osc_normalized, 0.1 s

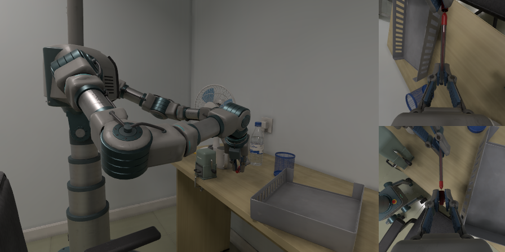R 525 -298 120, 32 44 -84, 80 -60 -1, 13. L 604 -203 98, 27 -58 -77, -64 48 -59, 6. Base. Camera 161 -965 383, 27 95 -17, 96 -27 1

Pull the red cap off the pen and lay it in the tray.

[-0.015, -0.022, 0.000, 0.000, 0.000, 0.000, 0.99, 0.000, 0.000, 0.000, 0.000, 0.000, 0.000, 1.00, 0.000, 0.000, 0.000]
